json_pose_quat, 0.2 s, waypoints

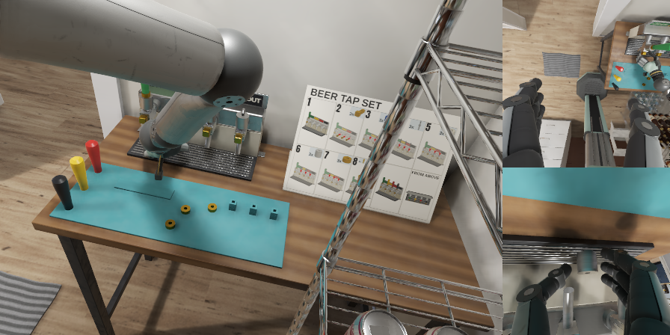R 617 -251 38, 68 18 -71, -26 97 0, 44, tips 0 -32 145, 23 30 147, 0 30 146, -23 30 147. L 537 144 543, 0 0 -100, 0 -100 0, 126, tips 0 76 145, 23 -74 147, 0 -74 147, -23 -74 147. Base. Camera -111 -552 671, 75 5 -66, 17 -98 12
{"right": {"position": [0.617, -0.251, 0.038], "rotation": [0.375, -0.119, 0.918, 0.051], "gripper": 0.044, "thumb": [0.000, -0.032, 0.145], "index": [0.023, 0.030, 0.147], "middle": [0.000, 0.030, 0.146], "ring": [-0.023, 0.030, 0.147]}, "left": {"position": [0.537, 0.144, 0.543], "rotation": [0.001, -1.000, 0.000, 0.001], "gripper": 0.126, "thumb": [0.000, 0.076, 0.145], "index": [0.023, -0.074, 0.147], "middle": [0.000, -0.074, 0.147], "ring": [-0.023, -0.074, 0.147]}, "base": [0.000, 0.000, 0.000]}

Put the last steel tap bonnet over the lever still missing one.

{"right": {"position": [0.620, -0.249, 0.039], "ring": [-0.023, 0.031, 0.147]}}
